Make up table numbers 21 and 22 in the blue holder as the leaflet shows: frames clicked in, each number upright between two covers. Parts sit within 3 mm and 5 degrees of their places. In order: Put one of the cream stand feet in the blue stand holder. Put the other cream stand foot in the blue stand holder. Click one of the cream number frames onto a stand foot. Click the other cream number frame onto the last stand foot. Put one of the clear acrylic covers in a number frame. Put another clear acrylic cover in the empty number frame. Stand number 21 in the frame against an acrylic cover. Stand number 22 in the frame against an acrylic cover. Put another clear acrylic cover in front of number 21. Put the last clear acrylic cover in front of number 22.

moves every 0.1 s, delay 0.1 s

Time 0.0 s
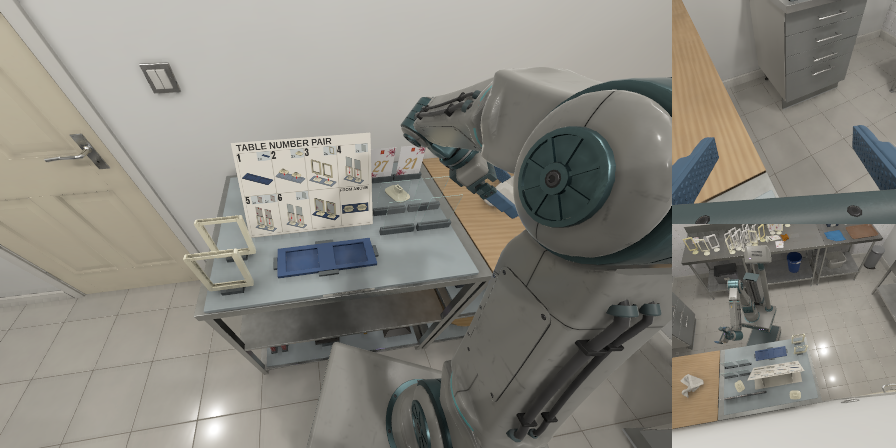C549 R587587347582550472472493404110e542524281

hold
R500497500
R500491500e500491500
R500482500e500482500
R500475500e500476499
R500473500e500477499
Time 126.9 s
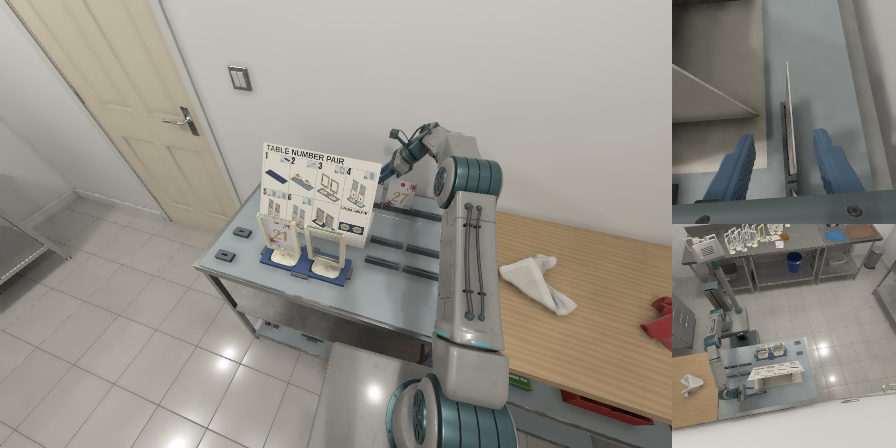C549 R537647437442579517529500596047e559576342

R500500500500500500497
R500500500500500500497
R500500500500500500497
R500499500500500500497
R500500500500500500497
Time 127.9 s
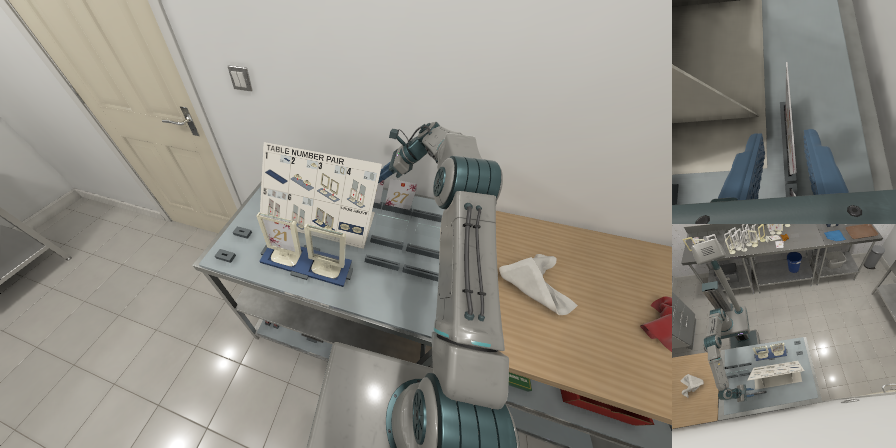C549 R536647437442579517529500596032e559577342

R500500500500500500497
R500499500500500500497
R500500500500500500497
R500500500500500500497
R500500500500500500497
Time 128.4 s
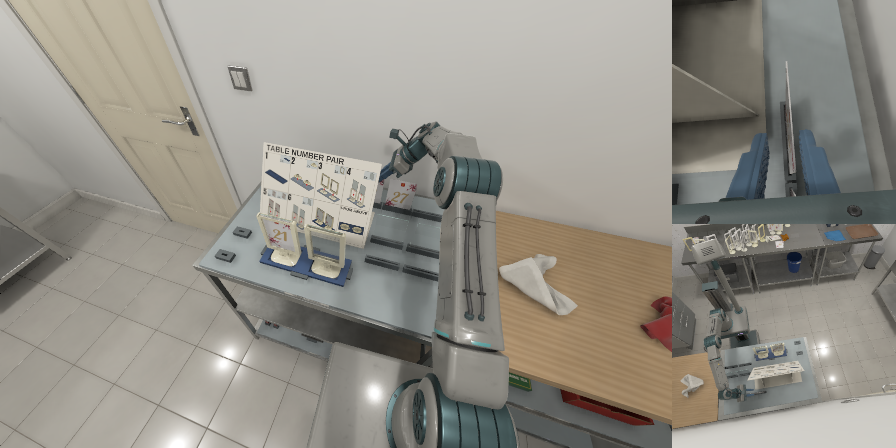C549 R537647437442579517529500596025e559576342

R500500500500500500497
R500500499500500500497
R500499499500500500497
R500499500500500500497
R500500500500500500497
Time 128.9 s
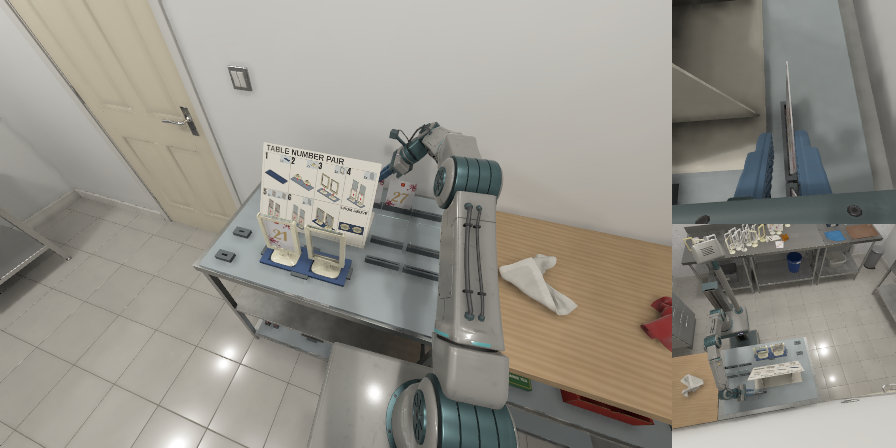C549 R537647437442579517529500596017e559576342

R500500500500500500497
R500500500500500500497
R500500500500500500497
R500500500500500500497
hold
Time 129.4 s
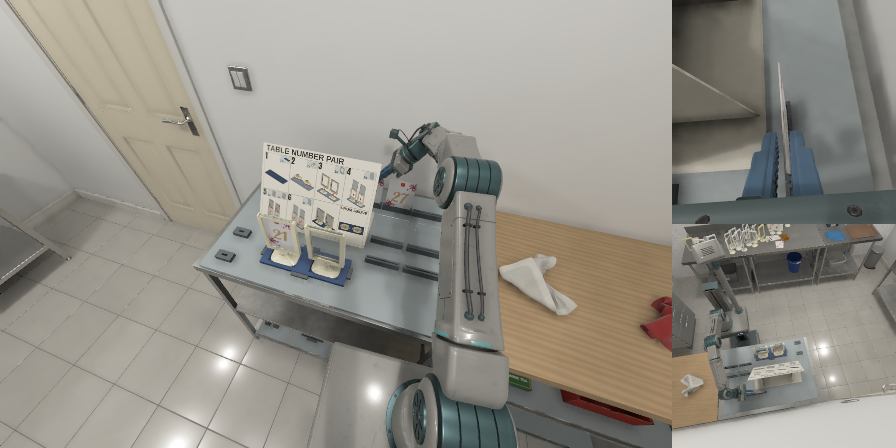C549 R537647437442579517529500596009e559576342

R500499500500500500497
hold
hold
hold
R500491500
R500480500
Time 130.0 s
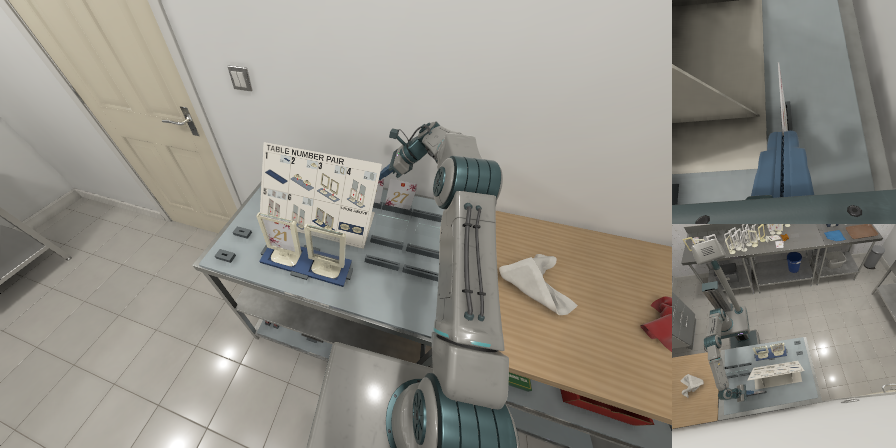C549 R536647437442580517529500596000e559576342

R501470500
R501467498
R501466490
R503465481e503467481
R515466474e509465476
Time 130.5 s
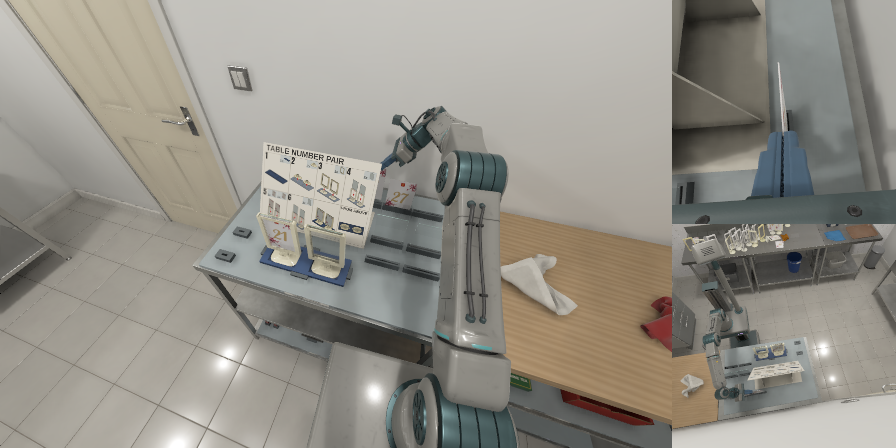C549 R537636437442580517529500596000e558571340

R528469473
R539473473
R543474472
R543475468
R538474464
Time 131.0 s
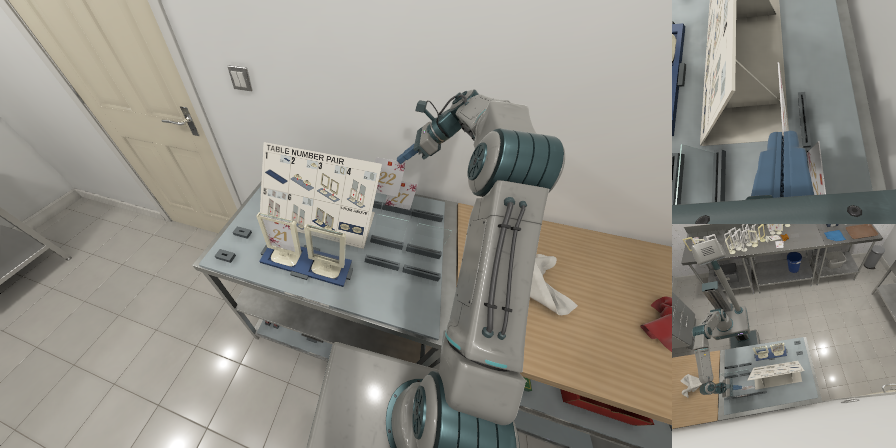C549 R551619423442580518529500596000e564556328

R522473457
R505471452
R488471450
R477473453500500500500
R465478458
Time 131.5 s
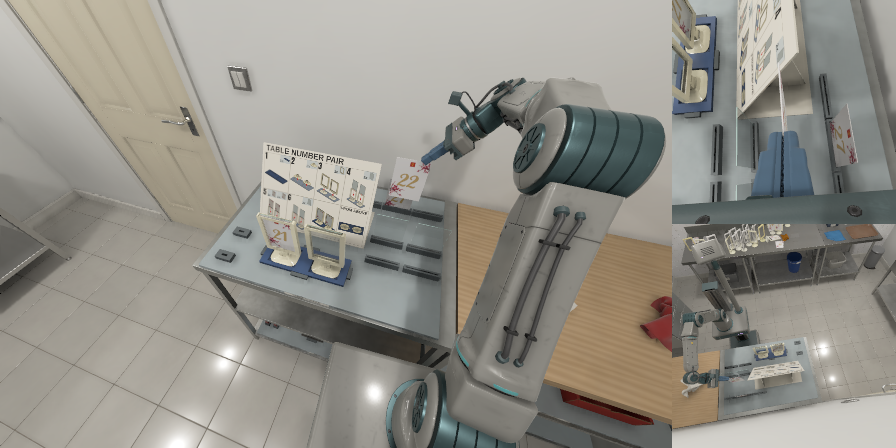C549 R559605402442579518529500596000e564539310

R457481462
R451485467
R449488470
R447490472
R447491472
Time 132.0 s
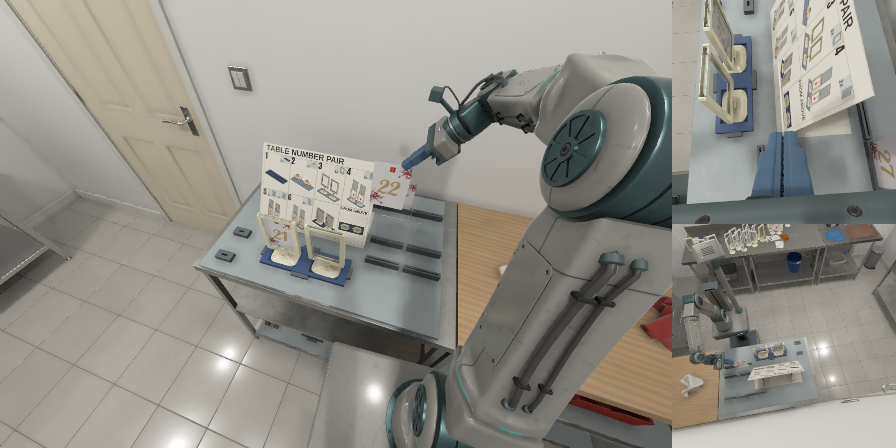C549 R538596383442579518529500596000e553527289

R446491472
R447491472
R449491474
R452493476
R458497479
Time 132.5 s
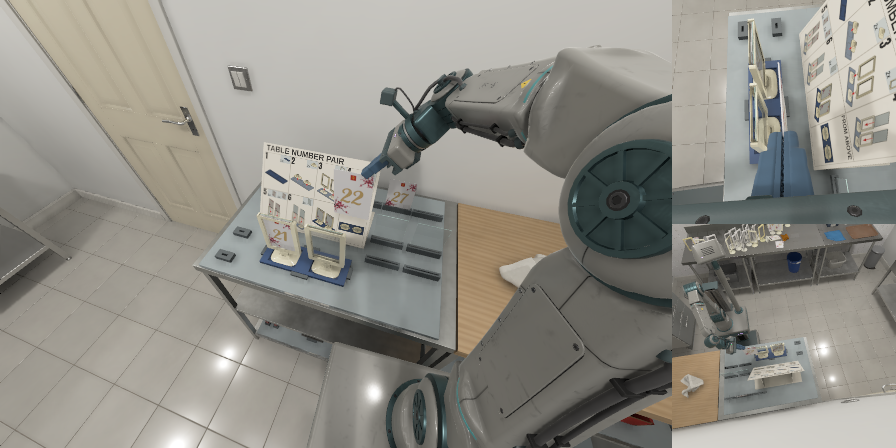C549 R512591369442580518529500596000e545522273

R465501483
R476506488
R485508493
R493506497
R498502499
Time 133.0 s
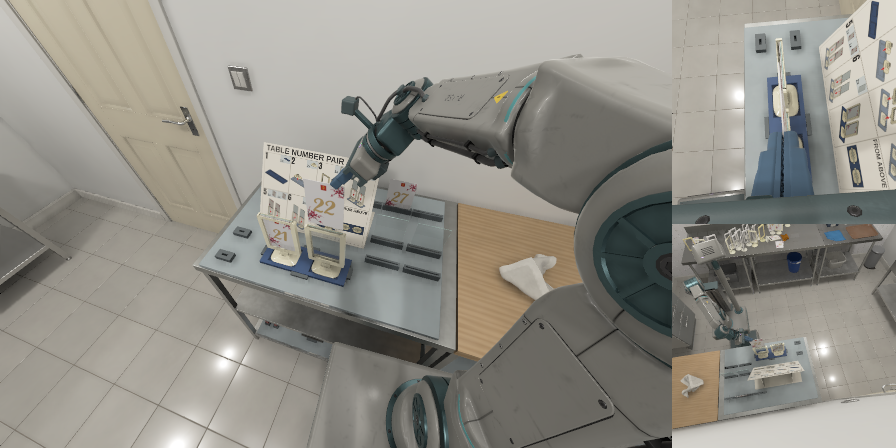C549 R496592361442580518529500596000e542521266

hold
hold
hold
R502504500
R503508500
R502508500
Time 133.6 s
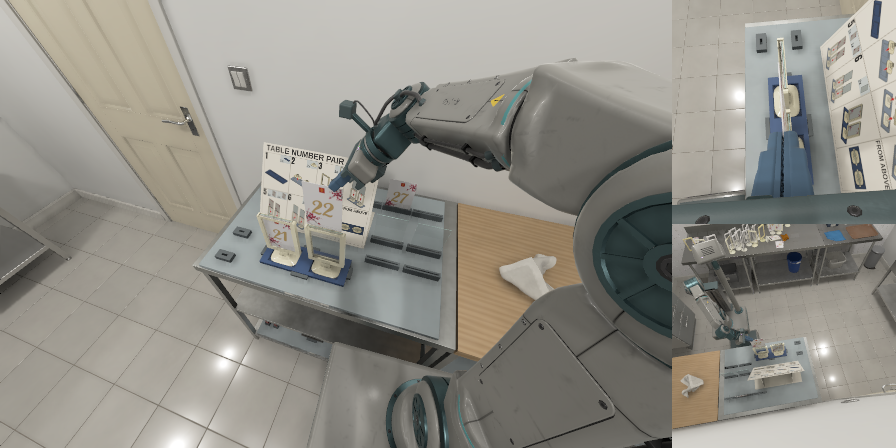C549 R496594361442579518529500596000e542521266

R501505501
R500504500
R500506500
R500506500
R500506500
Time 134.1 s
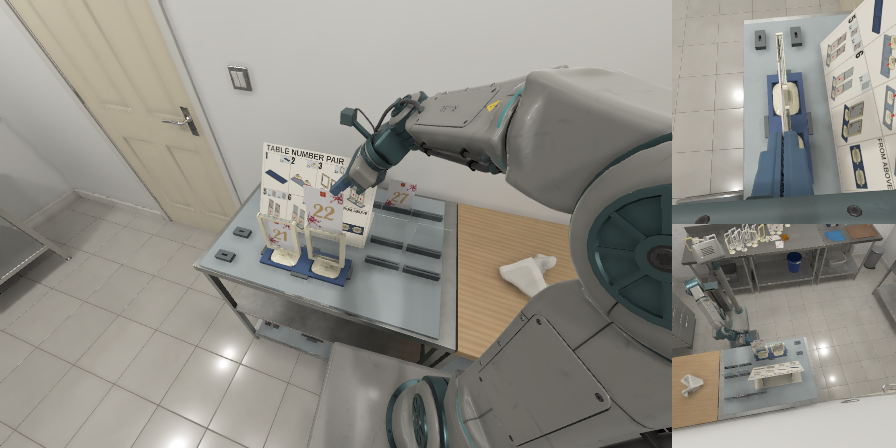C549 R496597361442579518529500596000e542521267

hold
hold
hold
R500509500
R501519500
R500531500
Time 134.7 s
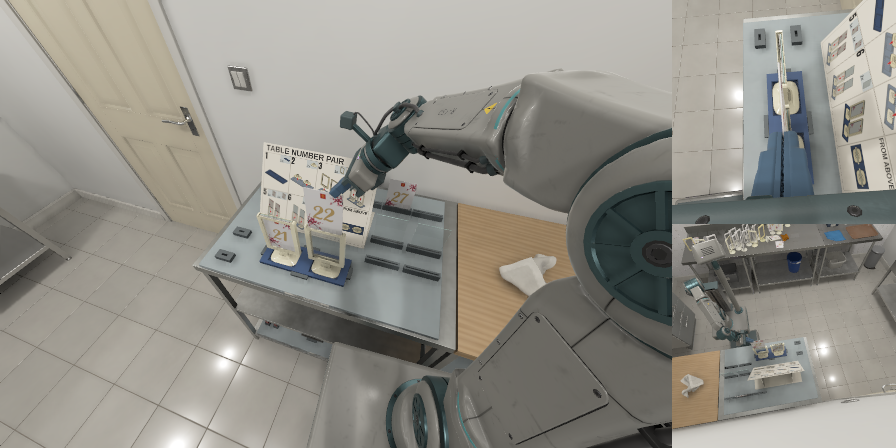C549 R496599361442579518529500596000e542521268

R500538500
R500544500
R501545500
R501542500
R500538500
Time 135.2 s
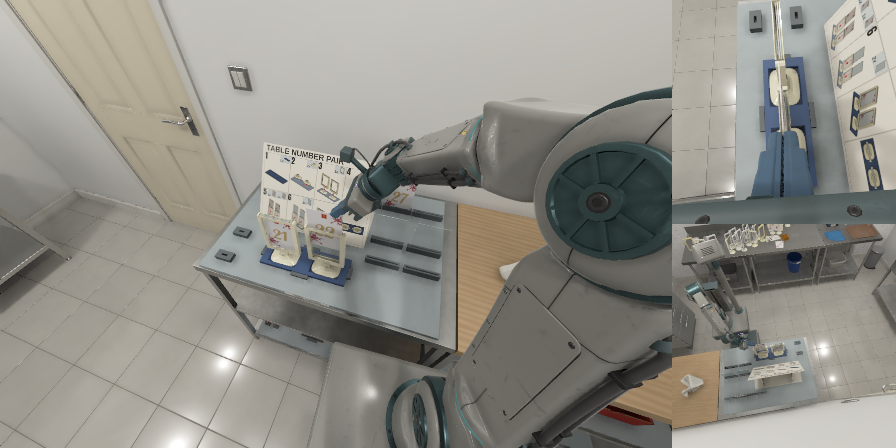C549 R496618361442579518529500596000e543523278

R500529500
R500521500
R500510500
R500504499500500500535
R500500500
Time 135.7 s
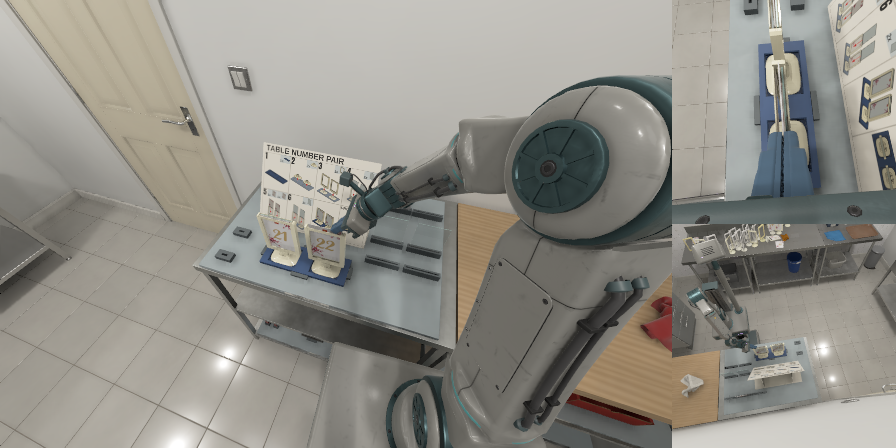C549 R496632361442579518529500596000e544525287

hold
hold
hold
hold
R501492502500501500540
R502484505500503500540
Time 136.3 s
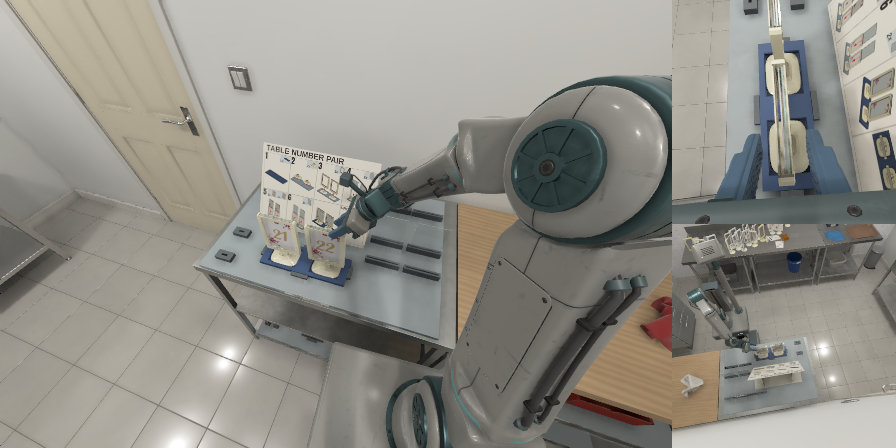C549 R496632361442579517529500596035e544525287

R505478513500508500540
R507478520500511500539
R508479525500513500500
R507482523500512501500
R506486518500510501500
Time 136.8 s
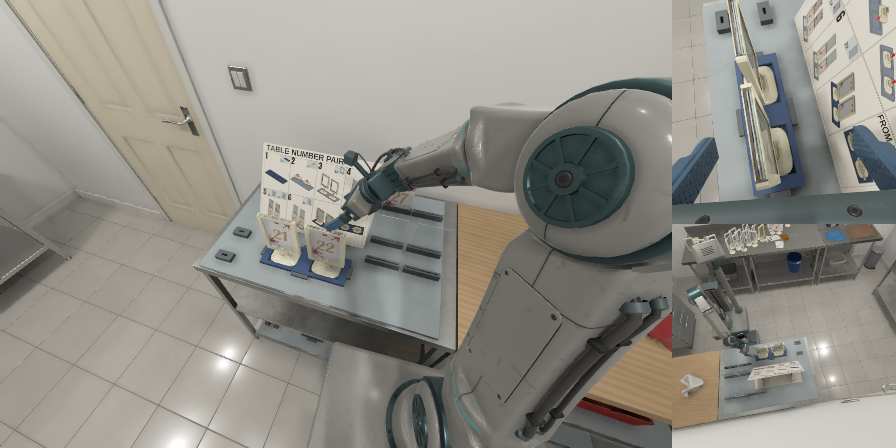C549 R499622369445579526544500590110e543524282

R504490513501506500500
R502495507501503500500
hold
hold
hold
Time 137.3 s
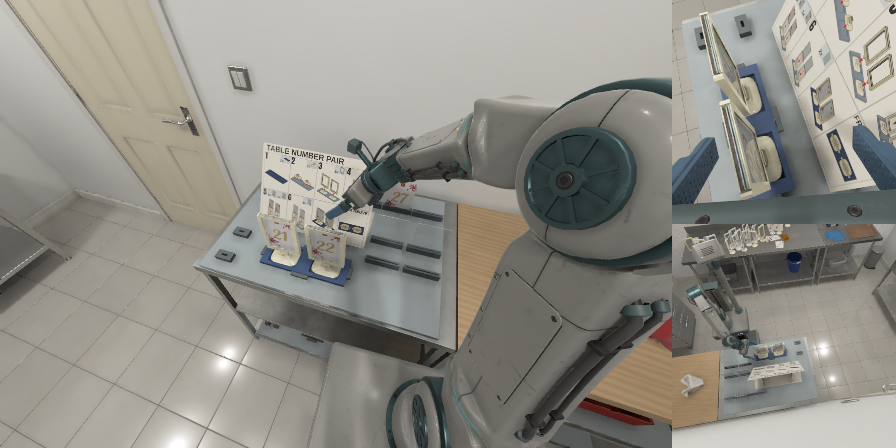C549 R500618374447579531551500586110e543524282

hold
R501500502500502500500
R502502506500505501500
R504506513501510501500e504501506
R508509520502516502500e507502508
R514511525503522503500e509503510
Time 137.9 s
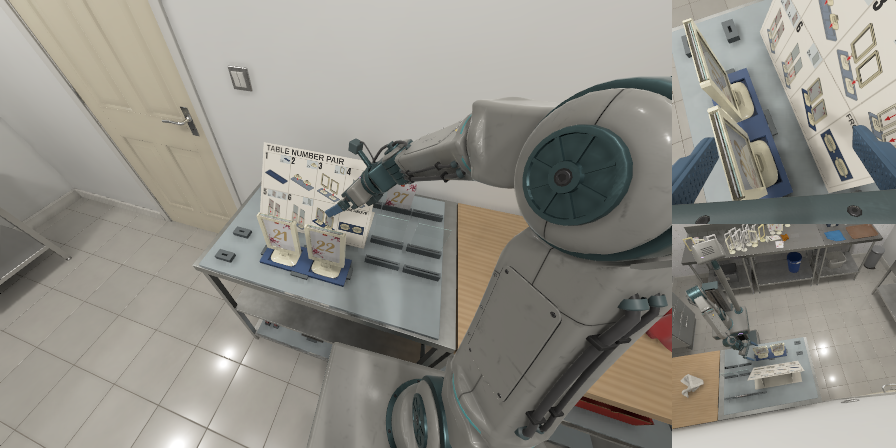C549 R501620377449578537559500581110e544524283

R520513527503527503500e509504511
R527516526502531503500e511504512
R534517524502534502500e513505513
R540517518501535502500
R544517511501536501500e517506511
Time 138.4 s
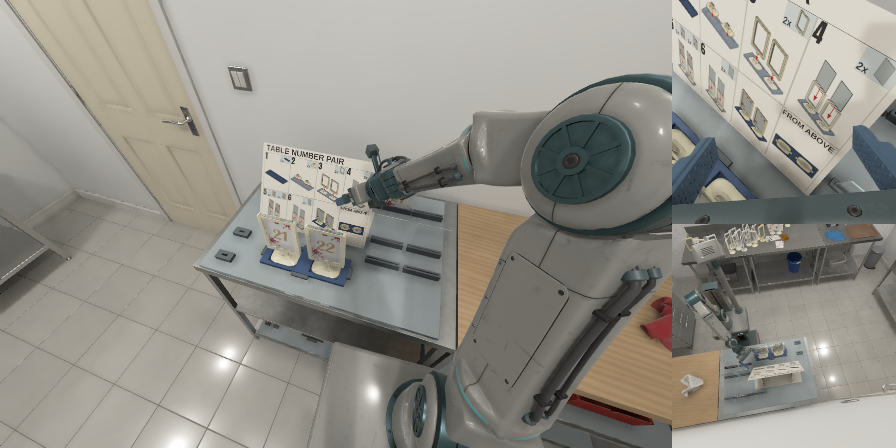C549 R514627390471574561591501542110e549526289

R546517503500535501500e519506510
R546515496499533500500e519506508
R542512491498529499500e516505506
R536511488498525498500e514505505
R529508488498520498500e512504504
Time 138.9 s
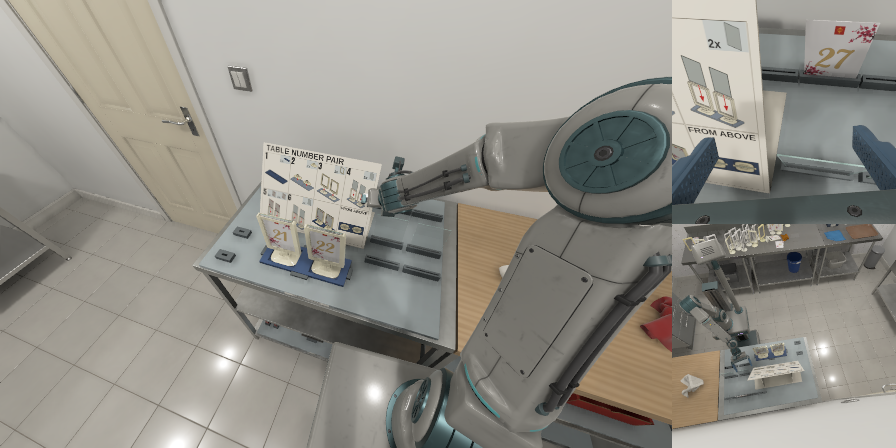C549 R533634391504574567600502492110e557529293

R520505490498514499500e508502502
R511503494499507499500e505501501
R504501498
hold
R500499500500500500500
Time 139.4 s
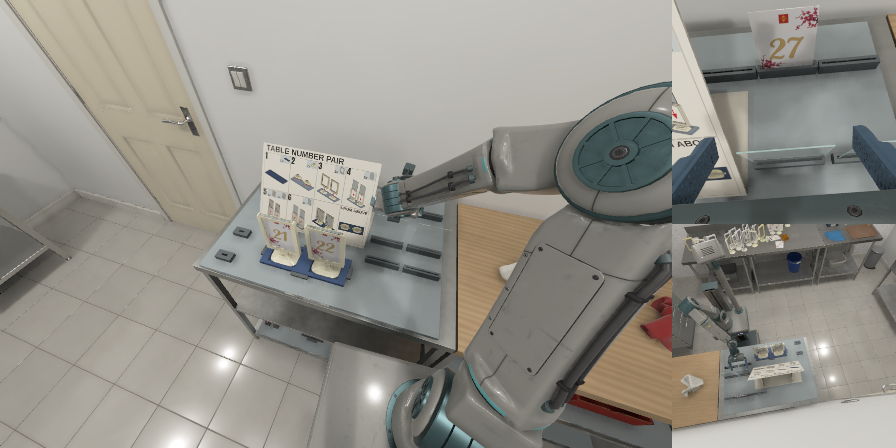C549 R543636387519576563596500471110e561530294

hold
hold
R500505502
R501512504
R501519506
R502521505
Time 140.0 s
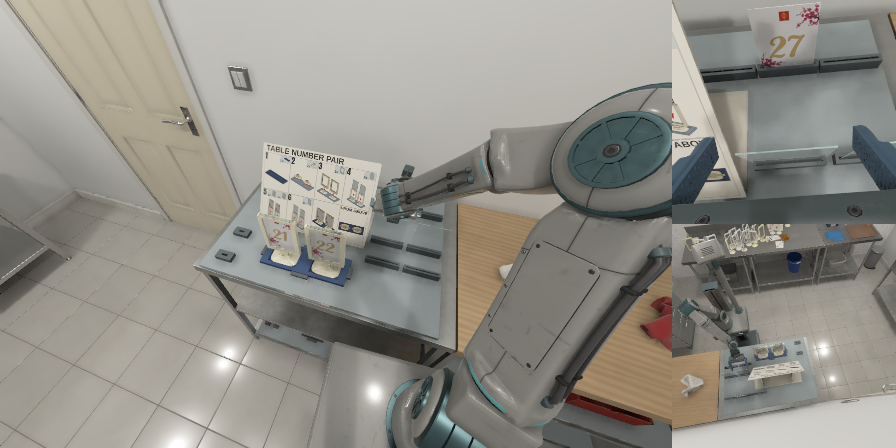C549 R543639388519576563596500471110e562531296

R501519503
R500515501
R500509500
R500504500500500501500
hold
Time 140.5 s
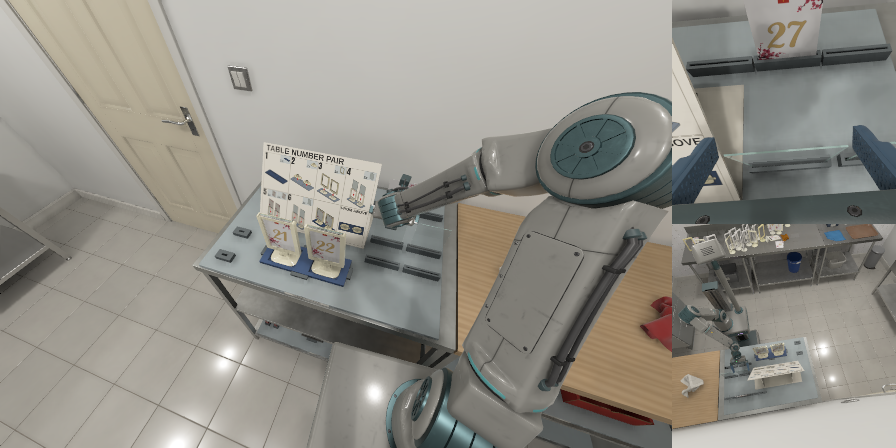C549 R543647389519576563596500471110e566536304

R500499500500500500497
R500500500500500500496
hold
R500500500500500500497
hold
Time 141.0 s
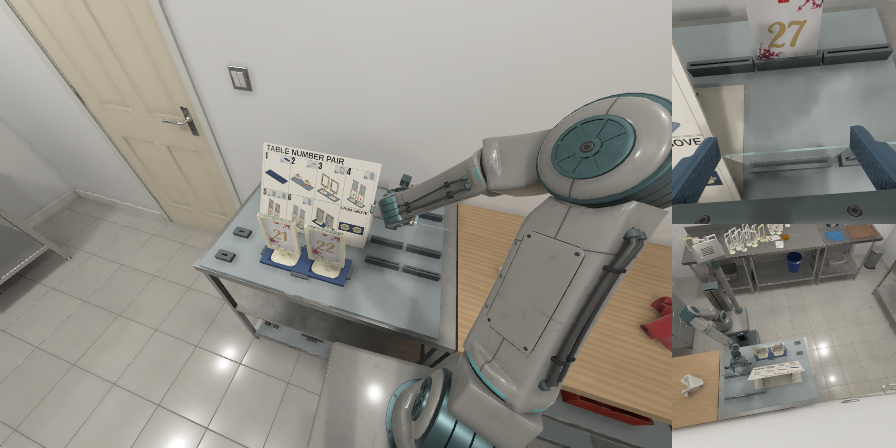C549 R543647389519576563596501471103e566536304

R500500500500500500497
hold
R501500500500500500497
hold
hold
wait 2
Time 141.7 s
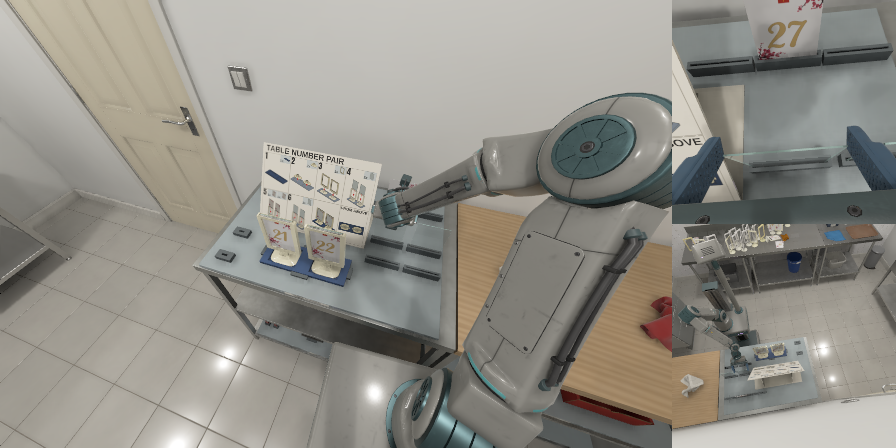C549 R543647389519576563596501471100e566536304

R500489499
R499479498
R497472496
R494475493
R485477487
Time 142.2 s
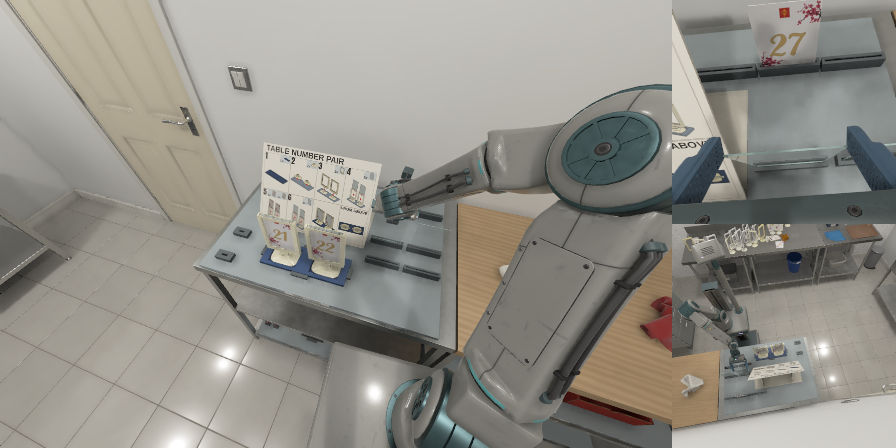C549 R542639388519576563596500471100e563532298

R474479482
R461480485
R454481494499500500500e487497498
R450479502e491501507
R450475506
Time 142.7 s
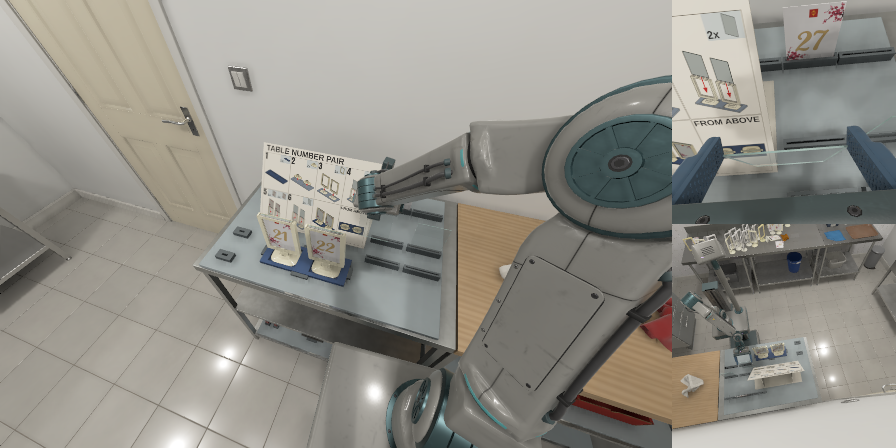C549 R526628382519576562596500471100e554527289

R450471505
R452467504499500500500
R453465502
R454465501
R453466499500500501500
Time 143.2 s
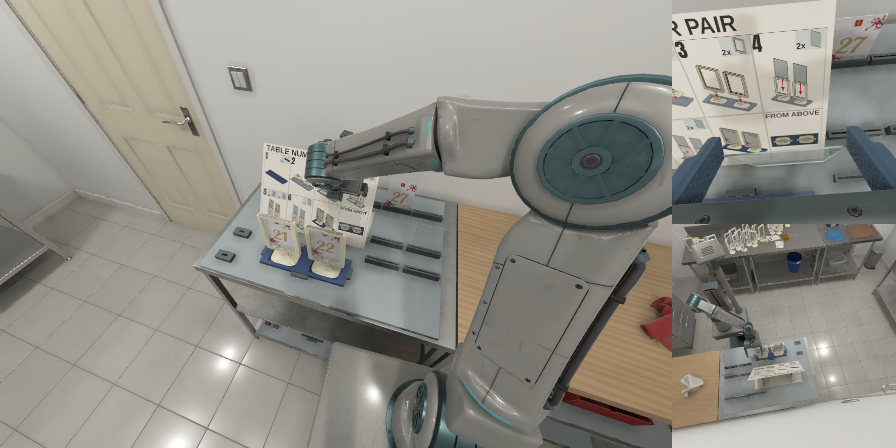C549 R501613384519577561596500471100e548528293

R453467498
R451469495
R449473493e481510519
R447477490500500500500
R448482488499500500500
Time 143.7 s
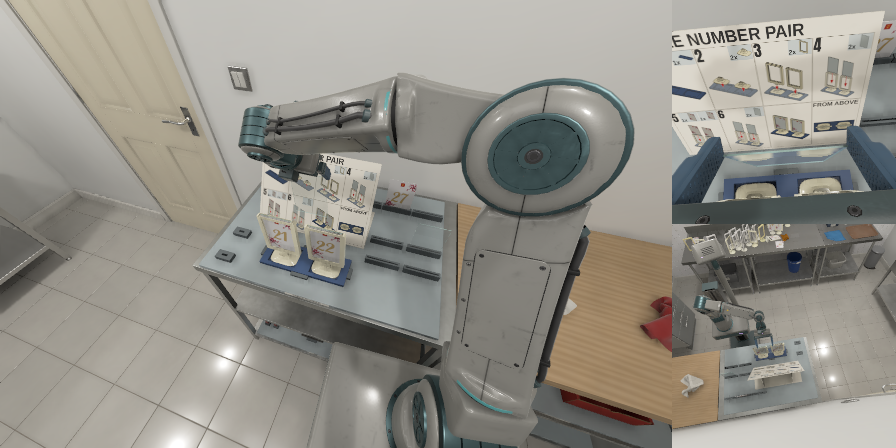C549 R477598381519577561596500470100e541531300

R451488487
R457493487
R467499490
R477501493
R489502496
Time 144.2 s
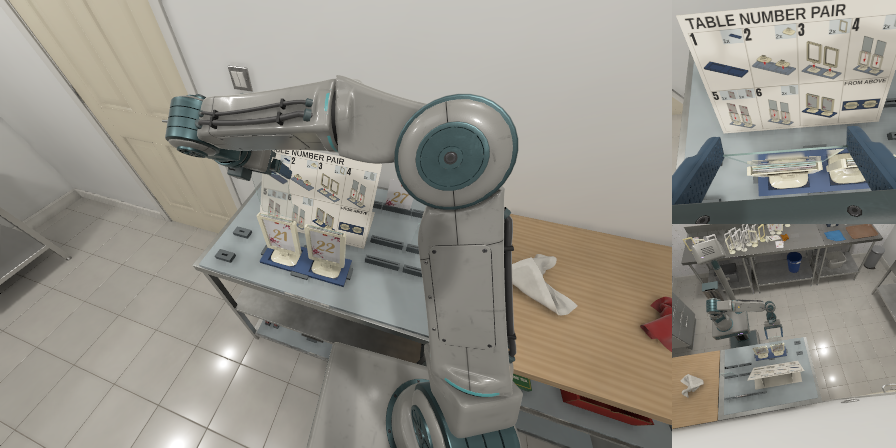C549 R457593375519578560595500470100e527536307

hold
hold
hold
hold
R500503499
R500505499500499501500
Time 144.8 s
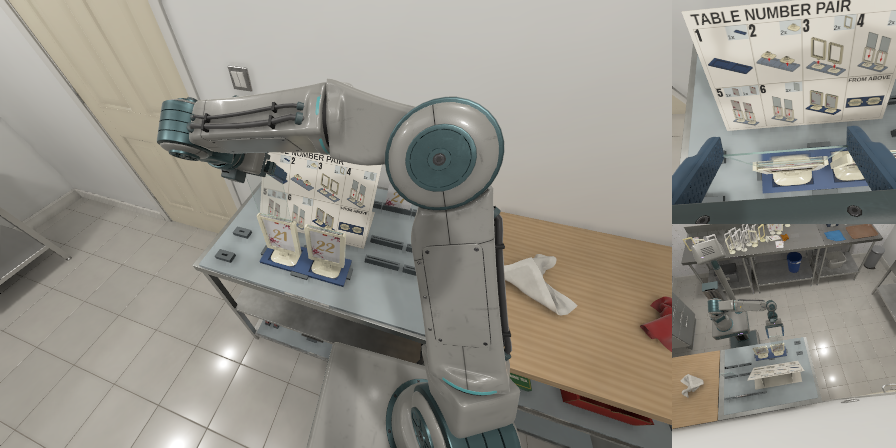C549 R454594375519578560595500470100e525537308

R499505499
R500503500
R500504499
R500505500
R500506500
